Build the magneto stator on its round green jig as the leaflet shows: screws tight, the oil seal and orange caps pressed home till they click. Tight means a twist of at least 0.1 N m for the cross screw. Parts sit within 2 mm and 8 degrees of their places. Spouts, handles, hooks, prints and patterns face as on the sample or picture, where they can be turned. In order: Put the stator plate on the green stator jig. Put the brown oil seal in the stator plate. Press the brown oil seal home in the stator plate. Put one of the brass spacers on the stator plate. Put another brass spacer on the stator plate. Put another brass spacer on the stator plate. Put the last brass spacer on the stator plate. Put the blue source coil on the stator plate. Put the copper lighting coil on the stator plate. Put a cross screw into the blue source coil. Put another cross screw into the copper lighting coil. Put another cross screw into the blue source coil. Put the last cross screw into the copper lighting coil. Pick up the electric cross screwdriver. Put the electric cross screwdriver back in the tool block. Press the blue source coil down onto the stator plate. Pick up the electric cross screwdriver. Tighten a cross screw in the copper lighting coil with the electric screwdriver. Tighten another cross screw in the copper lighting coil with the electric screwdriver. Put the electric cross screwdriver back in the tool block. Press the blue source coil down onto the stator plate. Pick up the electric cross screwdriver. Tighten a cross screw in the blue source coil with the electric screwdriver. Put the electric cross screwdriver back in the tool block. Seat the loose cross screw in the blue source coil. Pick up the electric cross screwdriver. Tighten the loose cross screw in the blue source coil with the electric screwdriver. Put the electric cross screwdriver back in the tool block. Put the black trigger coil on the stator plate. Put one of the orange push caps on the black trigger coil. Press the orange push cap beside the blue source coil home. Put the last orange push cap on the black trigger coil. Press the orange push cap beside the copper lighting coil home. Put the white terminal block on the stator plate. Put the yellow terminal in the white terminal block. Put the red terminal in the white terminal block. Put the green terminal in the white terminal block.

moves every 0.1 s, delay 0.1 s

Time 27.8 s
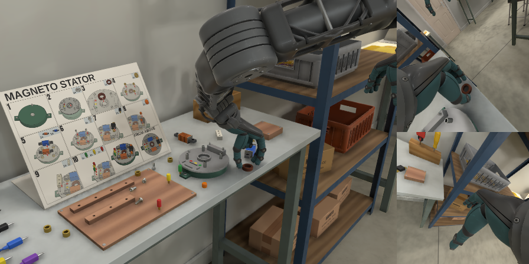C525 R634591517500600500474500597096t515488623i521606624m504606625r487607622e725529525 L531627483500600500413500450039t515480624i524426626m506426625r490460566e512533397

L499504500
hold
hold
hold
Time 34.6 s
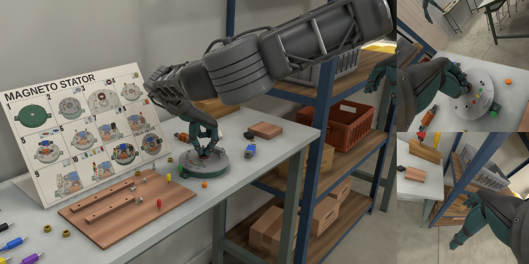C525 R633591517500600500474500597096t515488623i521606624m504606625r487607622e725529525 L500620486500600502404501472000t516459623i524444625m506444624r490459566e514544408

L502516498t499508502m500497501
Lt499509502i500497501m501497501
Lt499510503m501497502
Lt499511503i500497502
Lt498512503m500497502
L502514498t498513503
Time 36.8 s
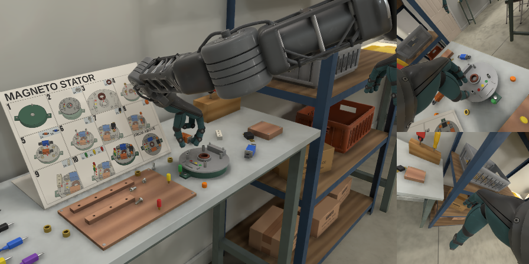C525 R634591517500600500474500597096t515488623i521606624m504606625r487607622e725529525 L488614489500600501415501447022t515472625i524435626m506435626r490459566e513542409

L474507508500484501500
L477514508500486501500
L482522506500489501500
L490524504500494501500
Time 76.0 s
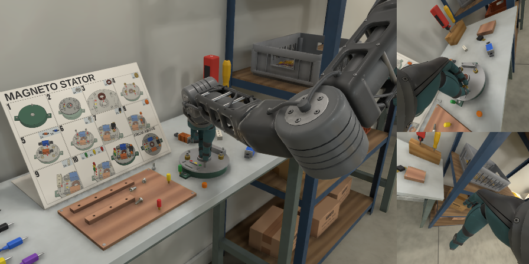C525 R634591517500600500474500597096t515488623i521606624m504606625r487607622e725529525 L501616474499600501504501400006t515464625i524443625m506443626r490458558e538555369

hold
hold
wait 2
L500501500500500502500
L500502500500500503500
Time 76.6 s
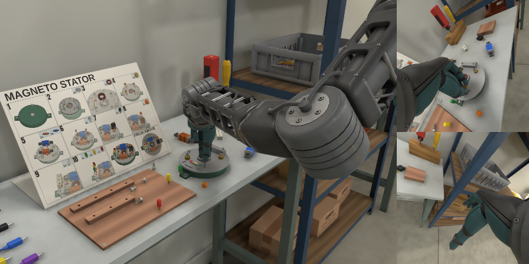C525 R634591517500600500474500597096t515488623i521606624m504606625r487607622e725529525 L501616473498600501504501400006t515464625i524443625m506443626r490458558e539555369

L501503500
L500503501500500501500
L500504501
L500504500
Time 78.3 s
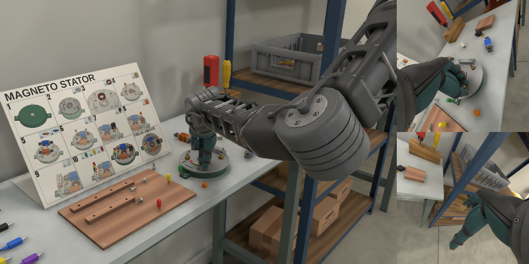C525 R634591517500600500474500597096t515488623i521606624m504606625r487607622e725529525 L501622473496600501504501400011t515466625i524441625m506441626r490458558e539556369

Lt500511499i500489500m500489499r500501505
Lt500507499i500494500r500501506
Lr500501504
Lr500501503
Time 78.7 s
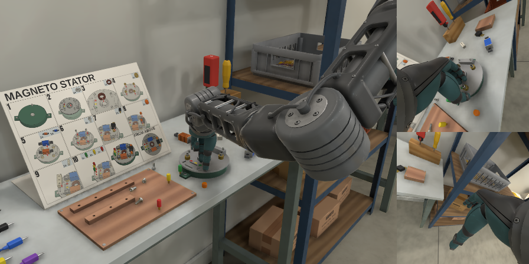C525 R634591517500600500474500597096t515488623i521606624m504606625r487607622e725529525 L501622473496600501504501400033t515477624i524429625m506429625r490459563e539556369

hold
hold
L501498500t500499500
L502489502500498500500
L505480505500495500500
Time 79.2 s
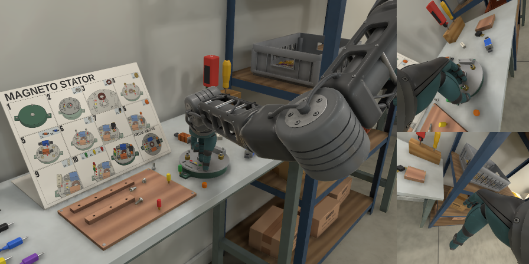C525 R634591517500600500474500597096t515488623i521606624m504606625r487607622e725529525 L501621473496600501504501400033t515477624i524430625m506429625r490460565e539555369

L510481510500489500500
L516488514500484499500
L519495517500482499500
L519499518500482500500
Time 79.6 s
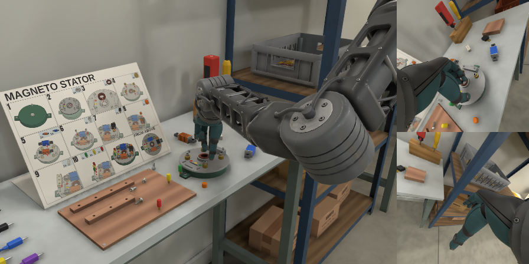C525 R633591517500600500474500597096t515488623i521606624m504606625r487607622e724529525 L505615477497600500518501402033t515477624i524430625m506429625r490460565e541558369

L519500518500481500500
L519500518500481499500
L519500517501482499500
L518500517501482500500e517524520
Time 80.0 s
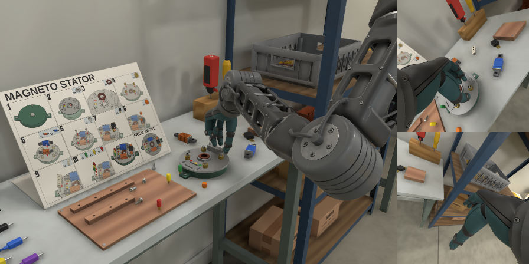C525 R634591517500600500474500597096t515488623i521606624m504606625r487607622e724529525 L515615485498600499548500412033t515477624i524430625m506429625r490460565e550571377

L519500517500481500500e517523523
L519499517500481500500
L519500517500482500500
L518501517500482500500
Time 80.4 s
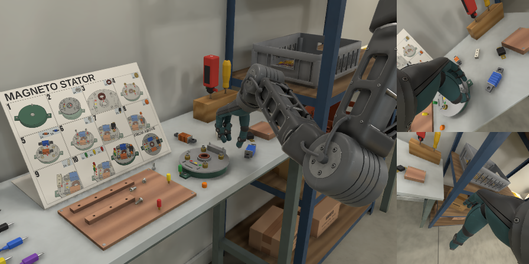C525 R634591517500600500474500597096t515488623i521606624m504606625r487607622e724529525 L523615492499600499570500429033t515477624i524430625m506429625r490460565e558581387

L518500517500482500500
L519501517500482500500
L519506517500482500500
L517511516501483500500
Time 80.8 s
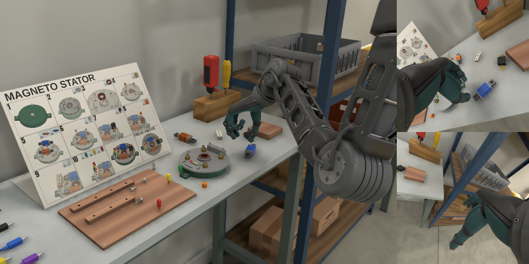C525 R634591517500600500474500597096t515488623i521606624m504606625r487607622e724529525 L531616499499600499587500450033t515477624i524430625m506429625r490460566e568588400

L512517511501488500500
L507520505500494500500e507503507
L502514501
L500505500
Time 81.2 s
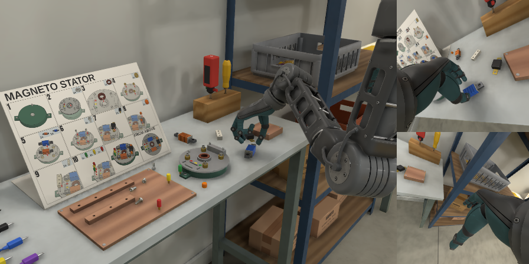C525 R634591517500600500474500597096t515488623i521606624m504606625r487607622e725529525 L535623503500600500593500464033t515477624i524430625m506429625r490460566e572590404

L500501500500500500500
hold
hold
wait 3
L500505501
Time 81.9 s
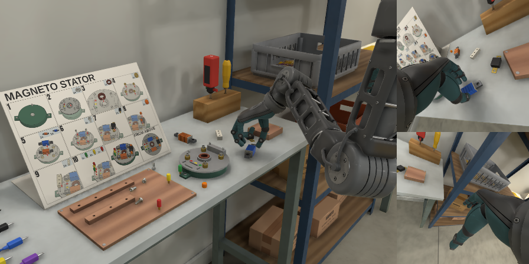C525 R634591517500600500474500597096t515488623i521606624m504606625r487607622e725529525 L535623503500600500593500464033t515477624i524430625m506429625r490460566e572590404

L500509501
L501511501
L500509501
L500506500
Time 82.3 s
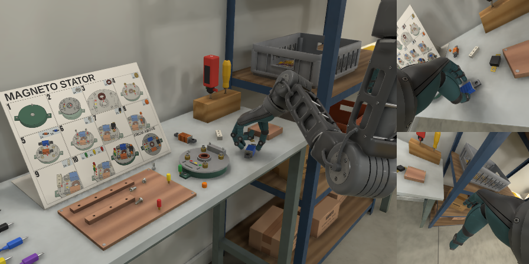C525 R634591517500600500474500597096t515488623i521606624m504606625r487607622e725529525 L535627503500600500593500464033t515477624i524430625m506429625r490460566e573590404

hold
hold
hold
Lt500496500i500504500m500504500
hold
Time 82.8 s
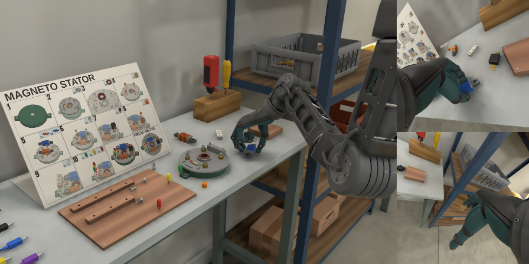C525 R634591517500600500474500597096t515488623i521606624m504606625r487607622e725529525 L535628503500600500593500464032t515477624i524430625m506429625r490460566e573590404

Lt500496500i500504500m500504500
Lt500496500i500504500m500504500
Li500504500m500504500
Lt500499500i500504500m500504500
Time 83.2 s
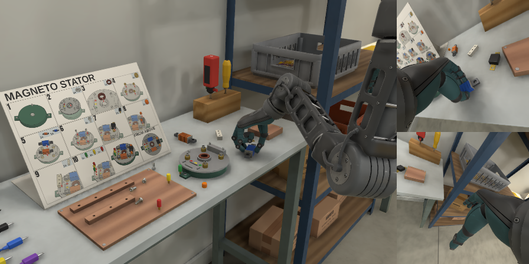C525 R634591517500600500474500597096t515488623i521606624m504606625r487607622e725529525 L535628503500600500593500464022t515472624i524435625m506434625r490460566e573590404

Lt500499500i499501500m501500500
Lt501494498i499502499m500501499r500500499
Lt501489497i499503498m500503498r500500497
Lt501488497i499504499m500504498
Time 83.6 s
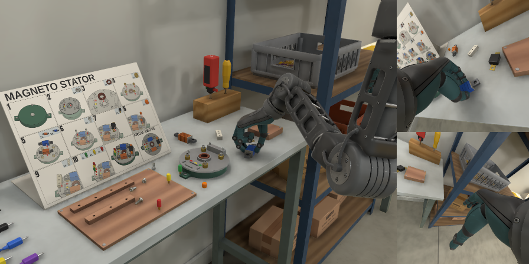C525 R634591517500600500474500597096t515488623i521606624m504606625r487607622e725529525 L535628503500600500593500464021t515472624i524436625m506435625r490460565e573590404

Li499505499m500505499r500500497
Lt501490498r500500497
hold
Lr500500497
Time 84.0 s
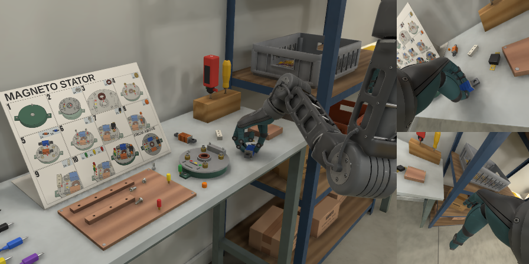C525 R634591517500600500474500597096t515488623i521606624m504606625r487607622e725529525 L535628503500600500593500464020t515471624i523436625m506436625r490460561e573590404

hold
L499494500r500499497
L499484500
L496474499500501500500
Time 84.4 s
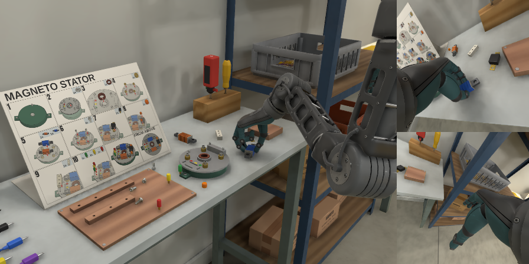C525 R634591517500600500474500597096t515488623i521606624m504606625r487607622e725529525 L535626503500600500593500464020t515471624i523436625m506436625r490459558e573590404

L491469497500502500500m499505498r500499499
L481471494500505500500
L471477491500508500500e477492491
L462485488500510500500t500490497r499499499e473490486
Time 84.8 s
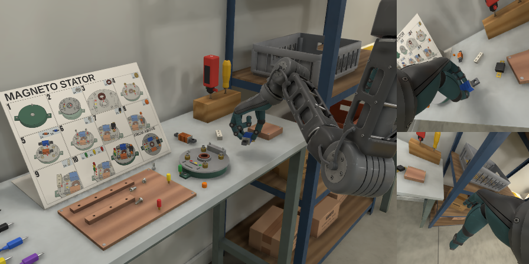C525 R634591517500600500474500597096t515488623i521606624m504606625r487607622e725529525 L530614502500600500591500459020t515471624i523436625m506436625r490458556e566588403

L457493486500511500500e474488482
L455498485500512500500
L454499485500512500500
L454501485500512500500
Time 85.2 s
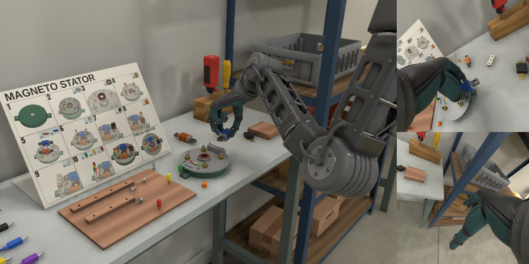C525 R634591517500600500474500597096t515488623i521606624m504606625r487607622e725529525 L512611496500600500583500444020t515471624i523436625m506436625r489457556e556583395

L456503486500511500500
L466508489500508500500
L482515494500505500500
L494515498
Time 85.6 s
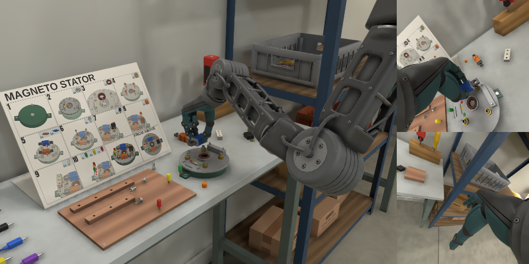C525 R633591517500600500474500597096t515488623i521606624m504606625r487607622e725529525 L495613491500600500574500433020t515471624i523436625m506436625r489457556e549578391

L500509499
L500502500
hold
hold
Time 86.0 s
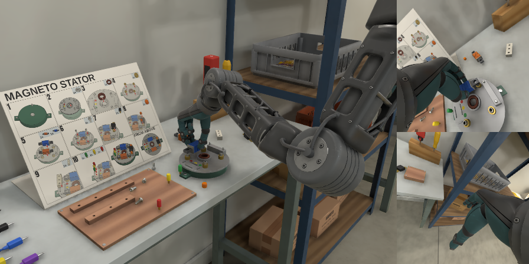C525 R634591517500600500474500597096t515488623i521606624m504606625r487607622e725529525 L495617491500600500573500432020t515471624i523436625m506436625r489457556e550578391

hold
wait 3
L501500500501500502500
L501501499
L501503499501501501500
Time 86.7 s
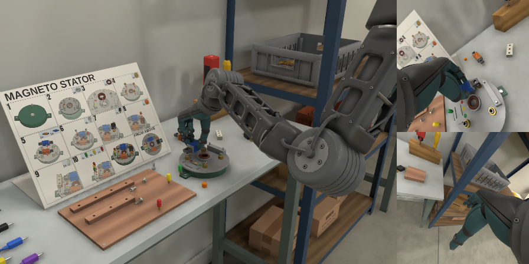C525 R634591517500600500474500597096t515488623i521606624m504606625r487607622e725529525 L495617490498600501573502432020t515471624i523436625m506436625r489457556e551579391

L500503500
L499503501
L500504501
L500504500
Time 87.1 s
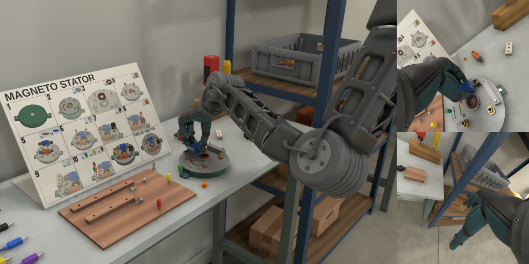C525 R634591517500600500474500597096t515488623i521606624m504606625r487607622e725529525 L495619491498600502573503431020t515471624i523436625m506436625r489457556e551579390

L500504499
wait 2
Lt499491498i500505499
hold
L500500501t500493498i500504499m500504498
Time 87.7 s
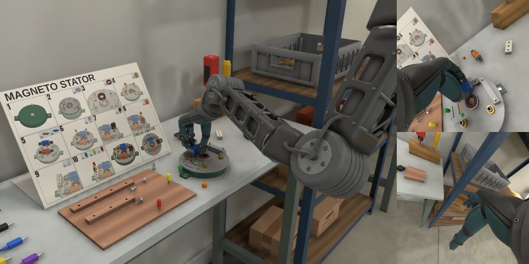C525 R634591517500600500474500597096t515488623i521606624m504606625r487607622e725529525 L495620490498600502573503432020t514471624i524436625m506436625r489457556e552579390

Lt500498499i500501499m500501499
L500500500t500501500i499499500m500499500
Lt500503500i499496500m500497500
Lt500505500i500495500m500495500
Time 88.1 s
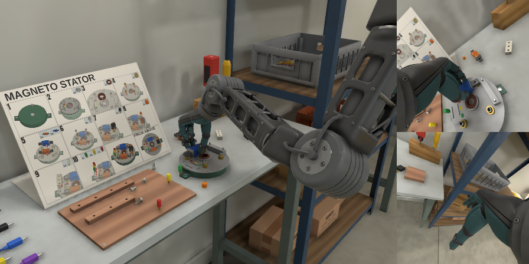C525 R634591517500600500474500597096t515488623i521606624m504606625r487607622e725529525 L495620491498600502573503432022t514472624i523435625m506435625r489457556e552579390

Lt501505500i500495500m500495500r500502504
Lt501503500r501503506
Lr501502508
Lm501500500
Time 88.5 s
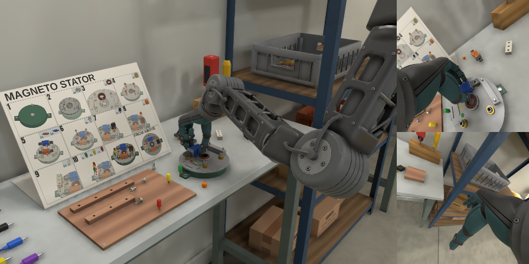C525 R634591517500600500474500597096t515488623i521606624m504606625r487607622e725529525 L495620491498600502573503432032t515477624i523430625m506429625r490460560e552579390

Lr500500504
L500498500
L500488501500501500500
L499479503500503500500r500500501
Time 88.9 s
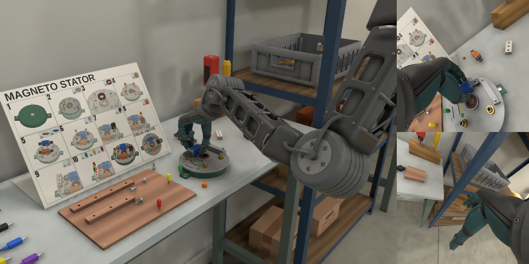C525 R634591517500600500474500597096t515488623i521606624m504606625r487607622e725529525 L495620491498600502573503432033t515477624i523429625m507429625r490460565e552579390

L497479508500509500500
L497485512500515500500
L496493514500518500500
L497498515500519500500
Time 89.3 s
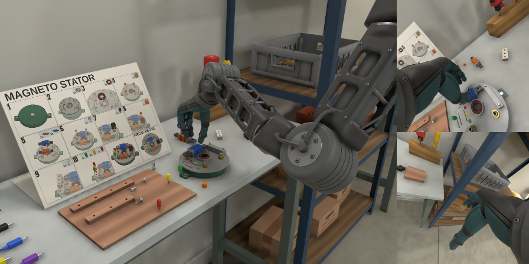C525 R634591517500600500474500597096t515488623i521606624m504606625r487607622e725529525 L494611494498600502561503421033t515477624i523429625m507430625r490460566e544574391

L497500515499519499500
L496500515500518499500
L496500515500518500500
L497501514500518500500
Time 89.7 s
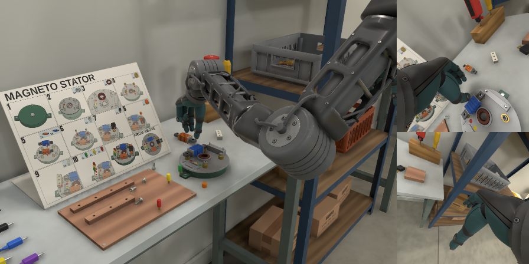C525 R633591517500600500474500597096t515488623i521606624m504606625r487607622e725529525 L493611501499600502537502407033t515477624i523429625m507430625r490460566e535569395

L497500515500518500500
L496500515500518499500
L496500515500518499500
L497500515500518500500
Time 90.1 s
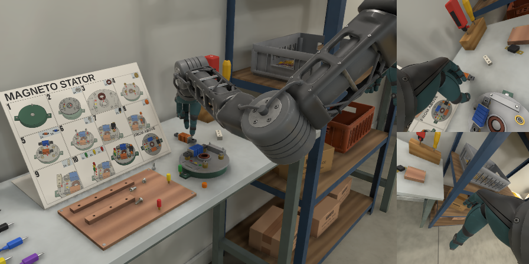C525 R634591517500600500474500597096t515488623i521606624m504606625r487607622e725529525 L491611508500600502511502401033t515477624i523429625m507430625r490460566e529565402

L497500515500518500500
L496500515500518500500
L496500515500518500500
L497500515500518500500
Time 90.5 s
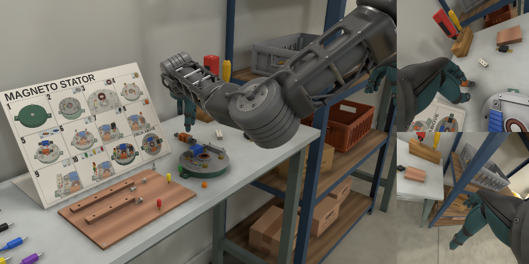C525 R634591517500600500474500597096t515488623i521606624m504606625r487607622e725529525 L490611514500600502484502401033t515477624i523429625m507430625r490460566e526563413

L497501515500519500500
L496501516500519500500
L496502516500518500500
L496505515499518501500
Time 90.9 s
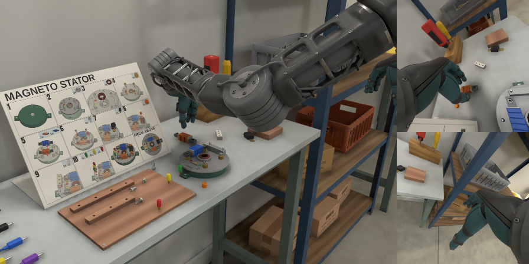C525 R634591517500600500474500597096t515488623i521606624m504606625r487607622e725529525 L488612521501600502458502409033t515477624i523429625m507430625r490460566e525560428

L497512515499517501500
L497518514500516500500
L498522509500511500500
L499521503
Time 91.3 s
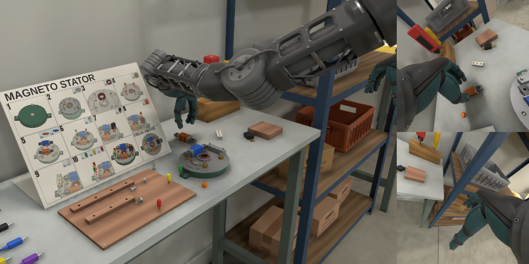C525 R634591517500600500474500597096t515488623i521606624m504606625r487607622e725529525 L487618527501600502438502422033t515477624i523429625m507430625r490460566e527555445

L500514499
L500506499500500501500
hold
hold
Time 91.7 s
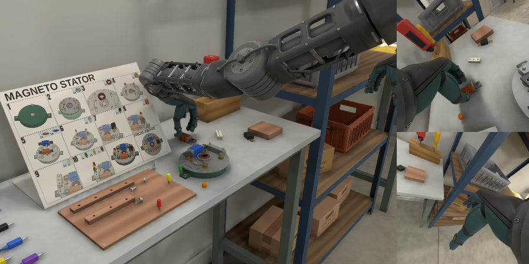C525 R634591517500600500474500597096t515488623i521606624m504606625r487607622e725529525 L487623527500600501436501423033t515477624i523429625m507430625r490460566e527555447

hold
hold
hold
L500504500
L500509500
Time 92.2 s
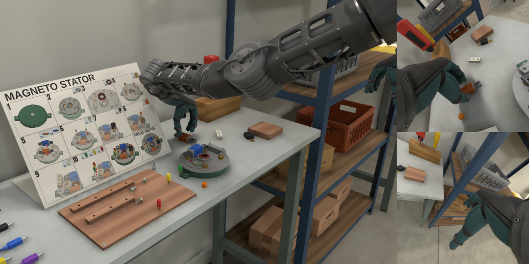C525 R634591517500600500474500597096t515488623i521606624m504606625r487607622e725529525 L487623527500600501436501423033t515477624i523429625m507430625r490460566e528555447

L500510500
L500509500
hold
hold
